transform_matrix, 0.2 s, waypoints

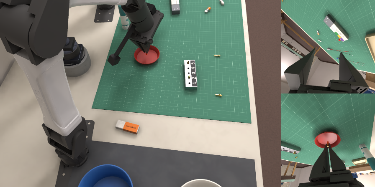R 228 20 860, 18 34 -92, -88 47 0, 5. L 311 302 943, 62 -5 -79, -41 83 -38, 75. Camera 298 -516 1426, -11 55 -83, 99 6 -10
right matrix: -0.437 -0.882 0.178 0.228 -0.815 0.472 0.337 0.020 -0.381 0.002 -0.925 0.860; gripper: 0.005
left matrix: -0.672 -0.410 0.616 0.311 -0.553 0.831 -0.051 0.302 -0.492 -0.375 -0.786 0.943; gripper: 0.075

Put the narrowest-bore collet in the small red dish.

right matrix: -0.442 -0.878 0.182 0.228 -0.810 0.478 0.341 0.021 -0.387 0.003 -0.922 0.850; gripper: 0.002
